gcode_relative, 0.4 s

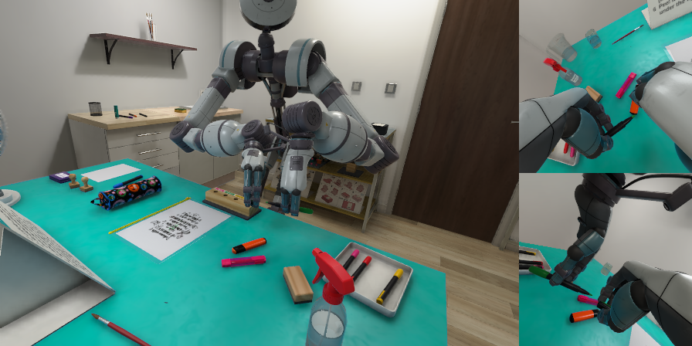R 636 317 119, 34 20 -92, 83 39 39, 9, tips 22 42 153, 34 72 154, 9 71 154. L 594 427 123, -34 -7 -94, -85 -41 34, 7, tips 21 -43 153, 34 -71 154, 9 -71 154. Base. Camera 1219 707 466, -79 -50 -34, -55 83 6

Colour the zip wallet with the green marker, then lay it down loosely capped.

T1 G91 G1 X-5.7 Y14.1 Z0.3 A0.0 B0.0 C0.0 S0.0
T2 G91 G1 X0.1 Y-0.2 Z0.3 A4.2 B2.2 C-1.3 S0.0
